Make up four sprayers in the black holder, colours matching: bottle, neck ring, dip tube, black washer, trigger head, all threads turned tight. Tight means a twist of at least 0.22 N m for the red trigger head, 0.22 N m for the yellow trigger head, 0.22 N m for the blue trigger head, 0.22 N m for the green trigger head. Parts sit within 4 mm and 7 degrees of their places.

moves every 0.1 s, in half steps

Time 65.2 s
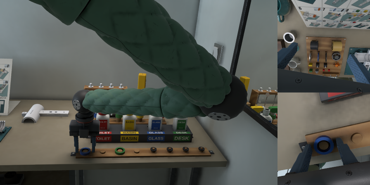C521 R455643451500600500599500510054e553550382 L260572515500600500600500491110e211521398

hold
hold
R502498499500500500460
R502498499500500500460
R502498499500500500460
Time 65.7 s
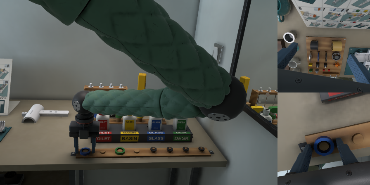C521 R455644451500600500599500510054e553550382 L260572515500600500600500491110e211521398

R503498498500500500460
R503498498500500500490
R500498497500500500490
R500496497501500502490
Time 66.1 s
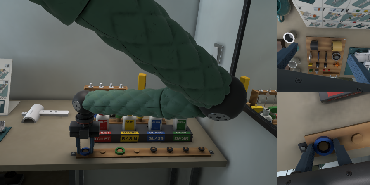C521 R455644451500600500599500510041e553550382 L260572515500600500600500491110e211521398

R502482499
R504468499
R517458500
R535454504e521466502
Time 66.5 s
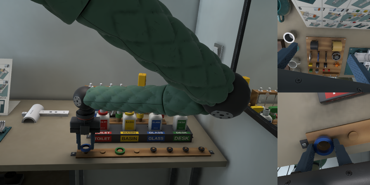C521 R455639451500600500599500511041e555547381 L260572515500600500600500491110e211521398

R562448509
R581446515
R590448521
R592448527
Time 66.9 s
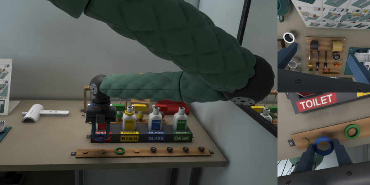C521 R470628455499600500599501510041e564535376 L260572515500600500600500491110e211521398

R590452528
R589452534
R588452539
R589454544e516458501
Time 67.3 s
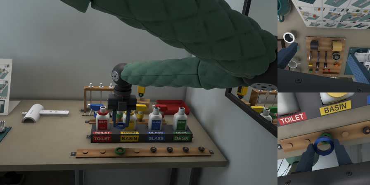C521 R491617463499600500599501511041e571524371 L260572515500600500600500491110e211521398

R586456546
R584456550
R579460554
R581462560500500497500
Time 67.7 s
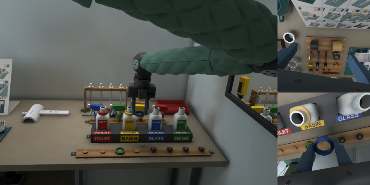C521 R510608475499600500599501511041e573516371 L260572515500600500600500491110e211521398

R576466563
R571472562
R557484555
R541498539
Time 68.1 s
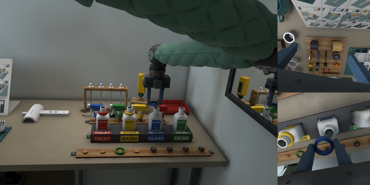C521 R524602488500600500599500510041e572515375 L260572515500600500600500491110e211521398

R523506521
R508510504
R500508497
R498502497
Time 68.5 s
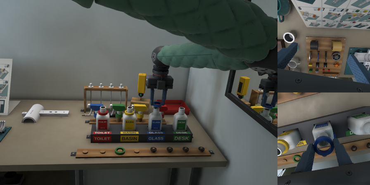C521 R527605491500600500599500511041e572517376 L260572515500600500600500491110e210521398

R499500498
hold
hold
hold
hold
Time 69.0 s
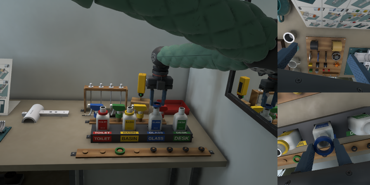C521 R527605491500600500599500511041e571517377 L260572515500600500600500491110e211521398

hold
R499496496
hold
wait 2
R499506498
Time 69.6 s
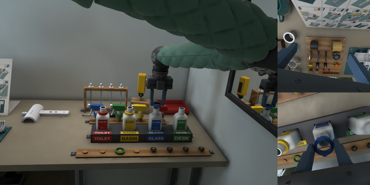C521 R527605491500600500599500511041e572517376 L260572515500600500600500491110e210521398

R500516500
R502524499
R500528497
R500528497
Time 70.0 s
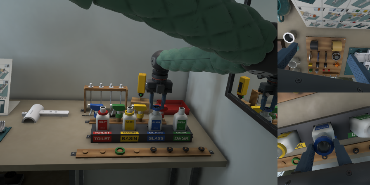C521 R527610491500600500599500511041e570519377 L260572515500600500600500491110e211521398

R500526497
R500520497e490510517
R500512497501500502513
R502504499
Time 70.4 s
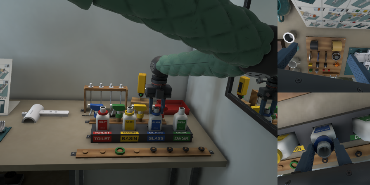C521 R527615491500600500599500511041e570520378 L260572515500600500600500491110e210521398

hold
hold
hold
hold
R500480497
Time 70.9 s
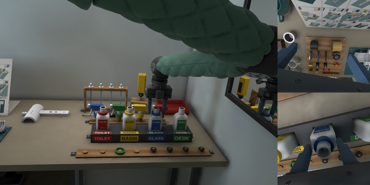C521 R527615491500600500599500511054e570520378 L260572515500600500600500491110e210521398

R499462496
R497446490
R492444476
R480468445
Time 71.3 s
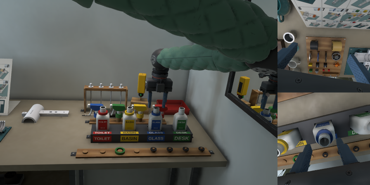C521 R526606489500600500599500511054e572516375 L260572515500600500600500491110e210521398

R465500419
R452528411
R447540417
R438550426
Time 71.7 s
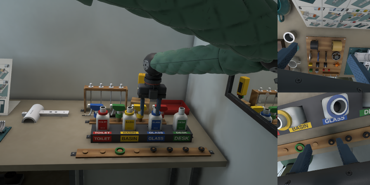C521 R517610471500600501599500511054e575514366 L260572514500600500600500491110e210521398

R434554437e491526504
R428558446
R427558454
R423562460
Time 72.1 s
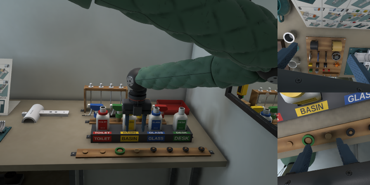C521 R501623459500600500599500511054e573521366 L260572515500600500600500491110e211521398

R430556469
R449546478
R472530488
R489518495
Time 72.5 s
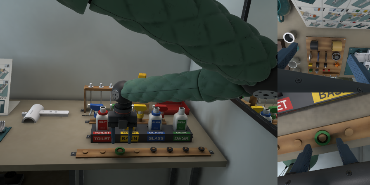C521 R490633455500600500599500511054e569529368 L260572515500600500600500491110e211521398

R498512497
R502508499
R502504499
hold
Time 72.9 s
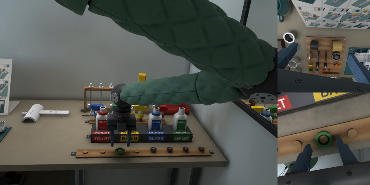C521 R489636455500600500599500511054e568531369 L260572515500600500600500491110e211521398

hold
R502508499
R502520499
R499530498
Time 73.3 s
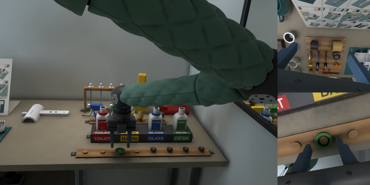C521 R489638455500600500599500511054e568532369 L260572515500600500600500491110e211521398

R502532499
R503522498
R500510497e493506515
R500502497
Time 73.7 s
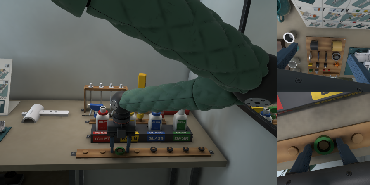C521 R489643455500600500599500511054e567534370 L260572515500600500600500491110e211521398

hold
hold
R502498499500502500460
R502498499500502500460
